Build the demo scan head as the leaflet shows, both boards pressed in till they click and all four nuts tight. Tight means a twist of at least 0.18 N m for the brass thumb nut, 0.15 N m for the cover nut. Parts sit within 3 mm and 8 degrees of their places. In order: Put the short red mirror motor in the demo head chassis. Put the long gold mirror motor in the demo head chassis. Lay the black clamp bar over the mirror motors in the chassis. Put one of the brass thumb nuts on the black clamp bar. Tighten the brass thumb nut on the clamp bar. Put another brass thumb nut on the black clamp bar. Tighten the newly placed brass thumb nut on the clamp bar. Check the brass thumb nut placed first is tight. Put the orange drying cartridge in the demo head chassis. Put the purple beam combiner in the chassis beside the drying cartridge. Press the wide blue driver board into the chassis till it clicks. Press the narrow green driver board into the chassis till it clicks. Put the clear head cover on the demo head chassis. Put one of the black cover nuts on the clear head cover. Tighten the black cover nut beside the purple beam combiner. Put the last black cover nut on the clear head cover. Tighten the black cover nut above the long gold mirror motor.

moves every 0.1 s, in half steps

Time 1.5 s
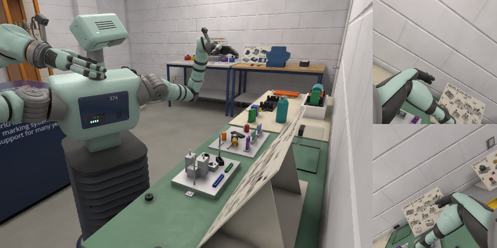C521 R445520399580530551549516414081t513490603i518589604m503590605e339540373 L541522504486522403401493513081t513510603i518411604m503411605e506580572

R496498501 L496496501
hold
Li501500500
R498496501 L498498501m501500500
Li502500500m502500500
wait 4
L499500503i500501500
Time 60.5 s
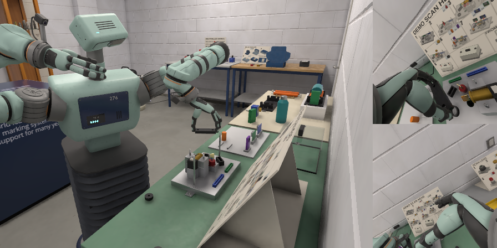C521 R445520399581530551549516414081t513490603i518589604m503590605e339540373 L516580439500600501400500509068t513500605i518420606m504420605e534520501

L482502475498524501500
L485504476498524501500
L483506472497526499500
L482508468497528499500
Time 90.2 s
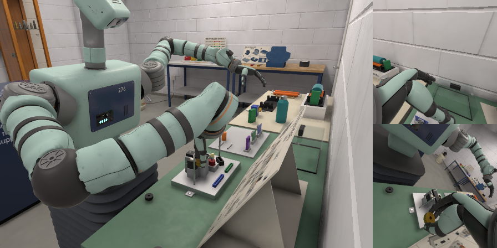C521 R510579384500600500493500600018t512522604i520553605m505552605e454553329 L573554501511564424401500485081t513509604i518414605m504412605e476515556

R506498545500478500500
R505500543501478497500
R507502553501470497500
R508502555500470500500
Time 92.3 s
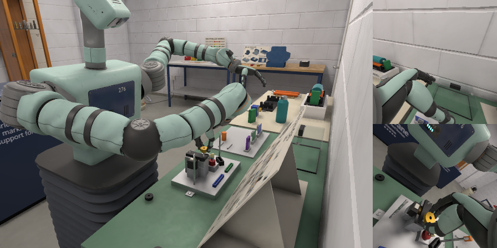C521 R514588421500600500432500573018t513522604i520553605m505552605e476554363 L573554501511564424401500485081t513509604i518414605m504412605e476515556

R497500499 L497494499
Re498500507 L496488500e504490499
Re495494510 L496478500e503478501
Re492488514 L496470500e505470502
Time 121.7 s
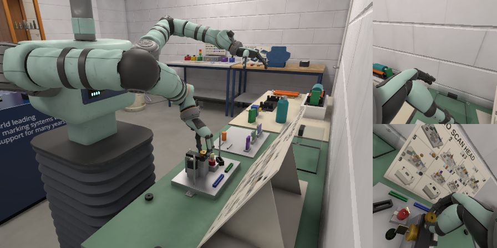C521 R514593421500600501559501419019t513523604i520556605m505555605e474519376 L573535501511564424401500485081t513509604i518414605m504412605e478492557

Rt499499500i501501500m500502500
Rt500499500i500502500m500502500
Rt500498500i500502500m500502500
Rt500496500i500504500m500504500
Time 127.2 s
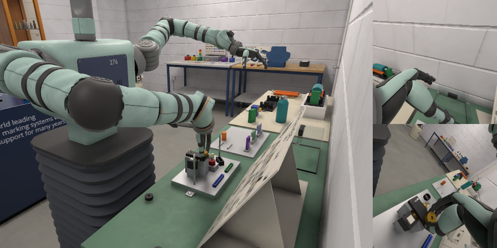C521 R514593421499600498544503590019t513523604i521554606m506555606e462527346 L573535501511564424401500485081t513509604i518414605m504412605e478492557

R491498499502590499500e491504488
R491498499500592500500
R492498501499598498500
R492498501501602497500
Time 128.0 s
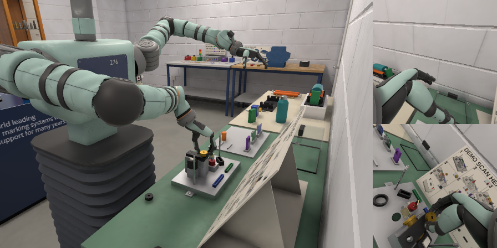C521 R514593421498600502593502463018t514524604i521554606m506555606e469531360 L573535501511564424401500485081t513509604i518414605m504412605e477492557

R496498501498598501500e536454596
R496498501497578499500e529430589
R496498501497542499500
hold
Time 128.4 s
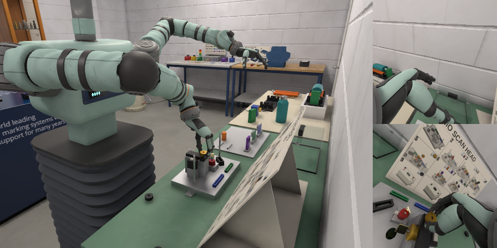C521 R514593421500600501560501420018t513524604i521554606m506555606e474520375 L573535501511564424401500485081t513509604i518414605m504412605e477492557

hold
hold
Rt501505499i499496499m499495499
Rt500501500i500499500m500499500
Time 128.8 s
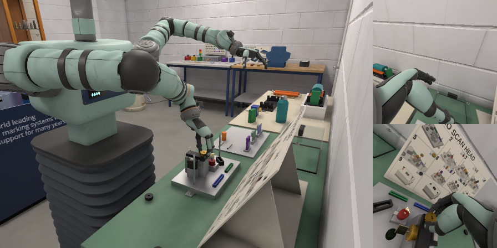C521 R514593421500600501559501419019t513523605i521554606m505555606e474520375 L573535501511564424401500485081t513509604i518414605m504412605e477492557

Rt500499500i500501500m500501500
Rt500498500i500502500m501502500
Rt500498500i500502500m500502500
Rt500497500i500502500m500502500
Rt500493500i499508499m500507499
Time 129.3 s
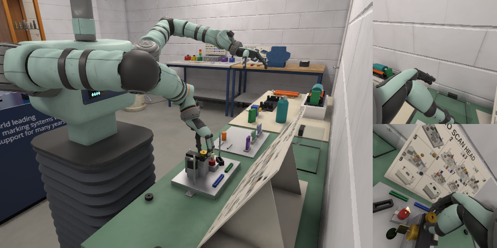C521 R514593421499600501559501419024t513521605i521557606m506559606e474520376 L573535501511564424401500485081t513509604i518414605m504412605e477492557

Rt500494500i499507499m500507498
Ri499505500m500504499
R497496499i500501500
R497496499500480500500m500499500
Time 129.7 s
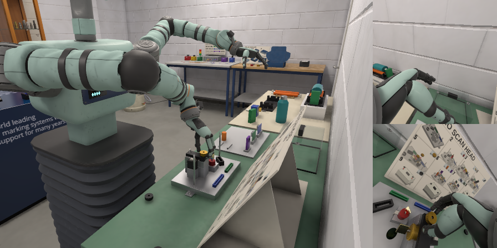C521 R514593421499600501559501419036t513516605i520564606m506564605e474520376 L573535501511564424401500485081t513509604i518414605m504412605e477492557

R497496499500440500500i500499500
R496498500502410499500
R493498498502398499500e470528413
R495498498502398499500
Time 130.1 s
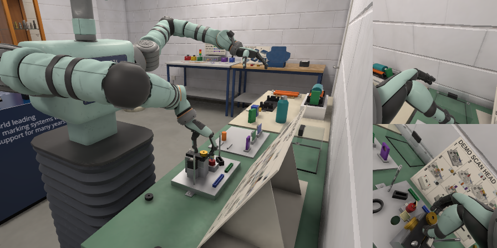C521 R513593421498600501594502466036t513515605i520563605m506564605e470525361 L573535501511564424401500485081t513509604i518414605m504412605e477492557

R495498498502398499500
R497496497501396497500e464498437
R497496497502396499500
R497498497503402501500
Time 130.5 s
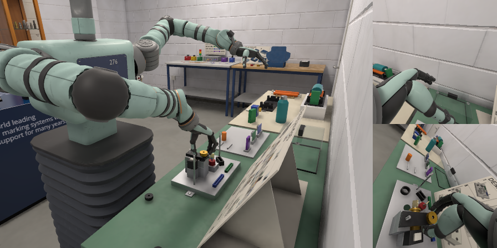C521 R513593421498600499590502543036t513515605i520563605m506564605e463525347 L573534501511564424401500485081t513509604i518414605m504412605e478492557

R499498498503410501500e501456497
R503494497502418499500e503476503
R505494496501418497500e494548496
R501496497502410499500
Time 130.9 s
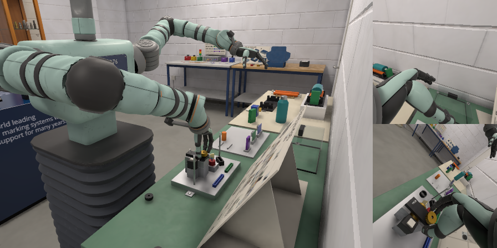C521 R514593420499600497546503589036t513515605i520563606m506564605e462524346 L574535501511564424401500485081t513509604i518414605m504412605e478492557

R497496499503402501500
R500496500503398501500
R501496502500396500500
R500496504500396500500
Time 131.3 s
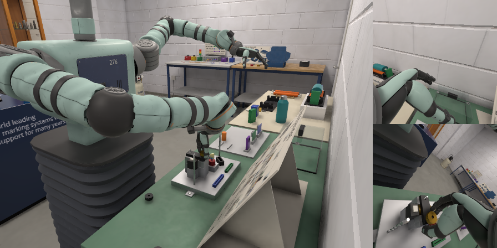C521 R514593420500600499471501596036t513515605i520563606m506564605e466536356 L573535501511564424401500485081t513509604i518414605m504412605e478492557

R498498505500398500500
R495498504497400499500e535484611
R496496501497428499500
R497496499497470499500
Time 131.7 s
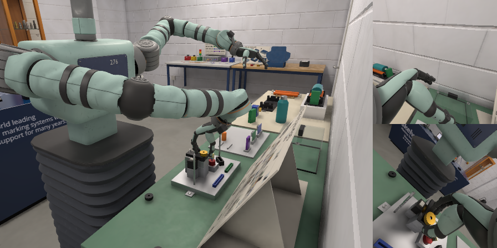C521 R514593421500600501417500556036t513515605i520563606m506564605e473534376 L574535502511564424401500485081t513509604i518414605m504412605e477492557

hold
hold
hold
hold
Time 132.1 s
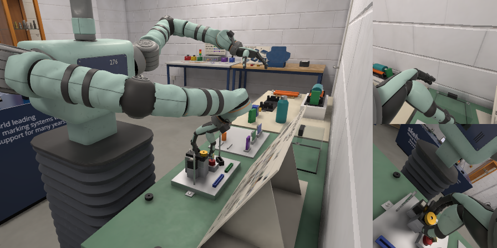C521 R514593421501600500415501553036t513515605i520563606m506564605e473534377 L573535501511564424401500485081t513509604i518414605m504412605e477492557

Rt500501500i500498500m500499500
Rt500505500i500494500m500495500
hold
Rt500505500i500494500m500495500
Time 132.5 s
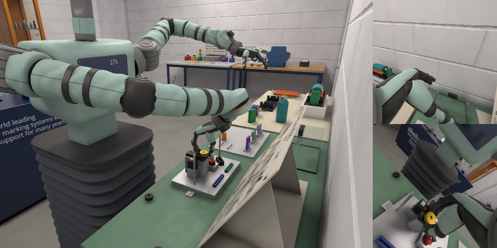C521 R514593421501600499415501553028t513518605i520558606m506560605e473534377 L573535501511564424401500485081t513509604i518414605m504412605e477492557

Rt500505500i500494500m500495500
Rt500505500i500494500m500495500
Rt499505500i500499500m500495500
Rt500500499m500495500
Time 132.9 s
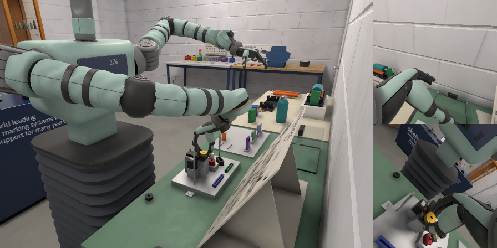C521 R514593421501600499415501553021t513522605i521555606m506555605e473534377 L573535501511564424401500485081t513509604i518414605m504412605e477492557

Rt500503499i499495499m500499500
Rt500507498i499492498m500498499
Rt500509498
R497498497500530500500m499497498e493512469
R497496497498574501500
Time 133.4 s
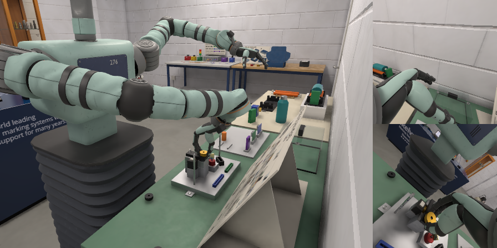C521 R514593421500600499426501567019t512522604i521554606m505554605e472535374 L573535501511564424401500485081t513509604i518414605m504412605e478492557

R498496494500596500500t502509498
R498496494502602499500t503510498m500497499
R496496495502602499500t503510498i498493498m500495499
R496496495500602500500t503510497i498492497m500494498
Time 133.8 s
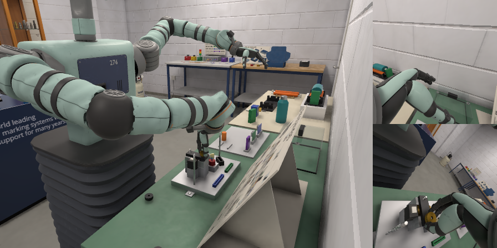C521 R514593421499600498494502600019t512524604i521555606m505555605e465537354 L573535501511564424401500485081t513509604i518414605m504412605e477492557

R495498498500602500500i498491498
R495498498501600497500
R492498496502594499500t503510498
R491498499502590499500e494488489
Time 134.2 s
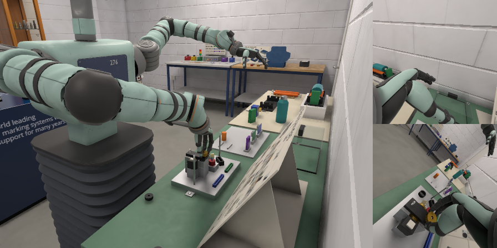C521 R514593421498600498562503578018t512524604i521555606m505555605e461526345 L574535501511564424401500485081t513509604i518414605m504412605e477492557

R492498501502592499500e496530500
R494498500501598497500e506534515
R494498500499602498500
R493498503499602498500
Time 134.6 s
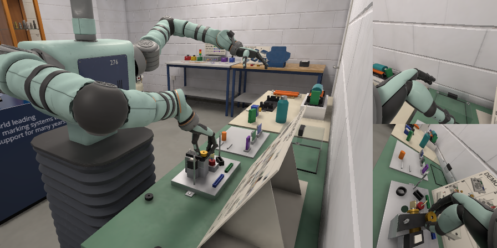C521 R513593421498600501599502515018t512525604i521555606m505556605e462531347 L574535501511564424401500485081t513509604i518414605m504412605e477492557

R495498504499602498500
R497498503498602501500e541494581
R497498503498600501500
R497498503497594499500e535466589
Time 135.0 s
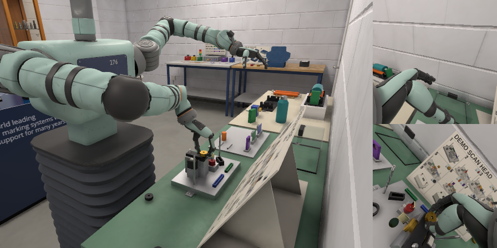C521 R514593421499600502582502442018t512524604i521555606m505555605e470531363 L573535501511564424401500485081t513509604i518414605m504412605e477492557

R497498503498584501500e532432593
R498496501498552501500e521436569
R498496501497520499500
hold
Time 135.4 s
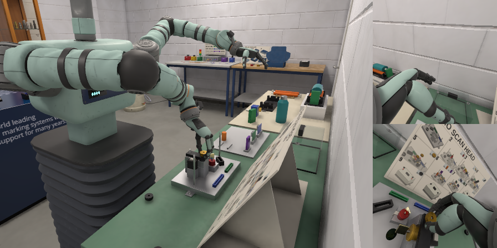C521 R514593421500600501559501419018t512524604i521554606m505555605e474520375 L573535501511564424401500485081t513509604i518414605m504412605e478492557

hold
Rt503508498i498492497m500495498
Rt501503499i499497499m500498499
Rt499500500i500501500m500501500
Rt500499500i500502500m500502500
Rt500498500i500502500m500502500
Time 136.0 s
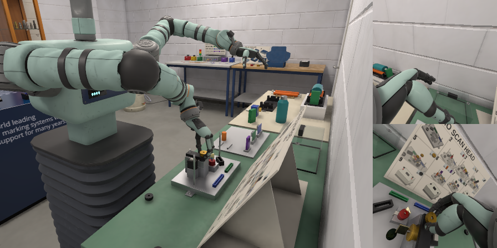C521 R514593421500600501559501419022t512522605i521557606m505557605e474520376 L573535501511564424401500485081t513509604i518414605m504412605e478492557

Rt501498500i500502500m500502500
Rt501495500i500505500m500505500
Rt501494500i500508499m500508500
Ri499506499m500505500
Ri499503499m500501500
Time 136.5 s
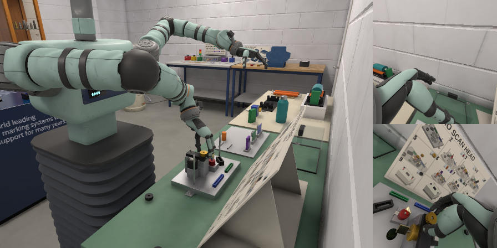C521 R514593421500600501559501419035t513517605i520564605m505564605e474520376 L573535501511564424401500485081t513509604i518414605m504412605e478492557

R497498499500496500500i499500500
R496498500500460500500i500499500
R496496500500420500500
R495496498500404500500
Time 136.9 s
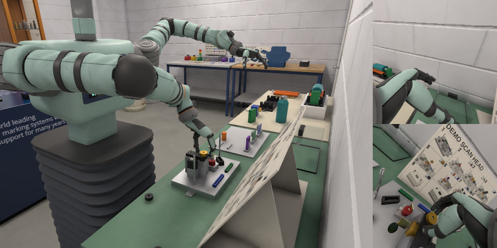C521 R514593422499600501581501441035t513516605i520563605m505563605e472523368 L574535502511564424401500485081t513509604i518414605m504412605e478492557

R493498498502400499500m501500500
R495498498502398499500e464516420
R497498497502396499500
R497496497502396499500
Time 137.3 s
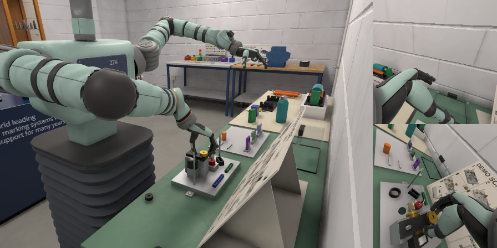C521 R513593421498600500599502515035t513516605i520563605m506563605e465527350 L573535501511564424401500485081t513509604i518414605m504412605e478492557

R497496497500398500500
R497498497503406501500e493456486
R499496498503416501500
R505494496502420499500e501510502
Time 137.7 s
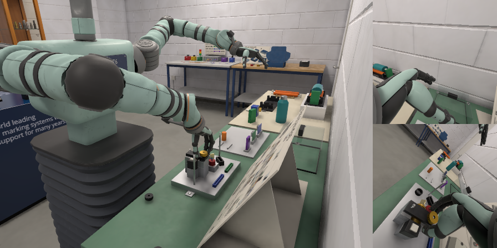C521 R513593421498600498565503576035t513516605i520563605m506563605e463519346 L573534501511564424401500485081t513509604i518414605m504412605e478492557

R506496498502414499500e496572500
R499496498503404501500
R497496499503398501500
R498496501502398499500
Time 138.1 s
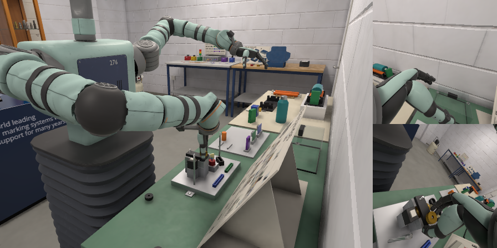C521 R514593420499600498500502600035t513516605i520563605m506563605e464533350 L573535501511564424401500485081t513509604i518414605m504412605e477492557

R499498503500398500500
R498498505500398500500
R498496505497398499500e539486609
R496496501497410499500
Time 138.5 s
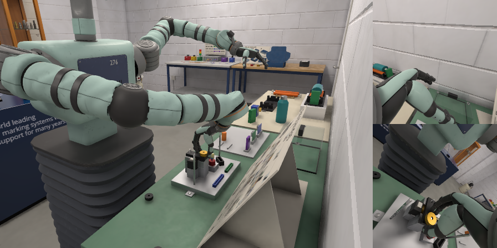C521 R514593421500600500430500571035t513516605i520563605m506563605e471535370 L574535501511564424401500485081t513509604i518414605m504412605e477492557

R496496500497448499500
hold
R497498497
hold
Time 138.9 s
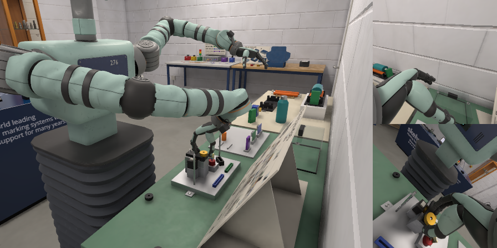C521 R514593421500600500415500553035t513516605i520563605m506563605e473535377 L573535501511564424401500485081t513509604i518414605m504412605e477492557

hold
hold
Rt500504500i500496500m500496500
Rt500505500i500495500m500495500
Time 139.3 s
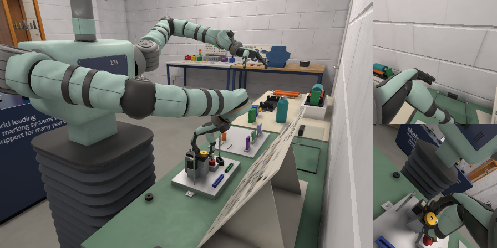C521 R514593421500600499416501554034t513516605i520562605m506562605e473535377 L573535501511564424401500485081t513509604i518414605m504412605e477492557

Rt500505500i500495500m500495500
Rt500505500i500495500m500495500
Rt500504500i500495500m500495500
Rt500499500i500495500m500495500
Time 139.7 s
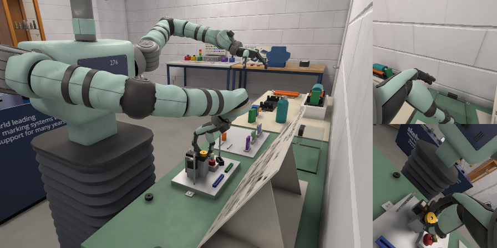C521 R514593421500600499416501554022t513521605i520556605m506556605e473535377 L573535501511564424401500485081t513509604i518414605m504412605e477492557

Rt500499500i500495500m500499500
Rt500504499i500499499m499499499
Rt501510498i499498499m499497499
Rt501514497i499496499m500495498
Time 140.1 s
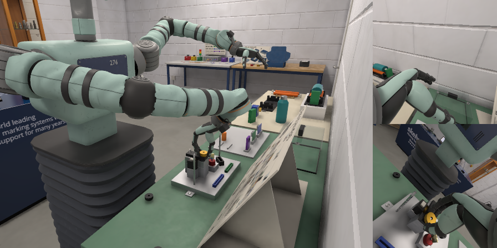C521 R514593421500600499416501554021t513521604i520555605m505555605e473535377 L573535501511564424401500485081t513509604i518414605m504412605e477492557

R497496499500512500500t501512497i499495499
R497496499500552500500i499494498m500495498
R499496496500588500500t501508498i499495498e474518412
R498496494500600500500m499496499
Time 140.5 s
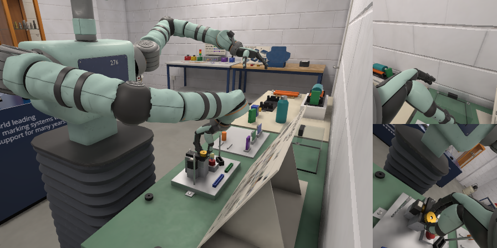C521 R514593421500600498440501580019t512523604i520555605m505554605e470536366 L574535501511564424401500485081t513509604i518414605m504412605e477492557

R495496493502602499500t501509498
R496496495501604497500t502510498i499494499m500494498
R497498497502602499500
R497498497502600499500i499493498m500493497
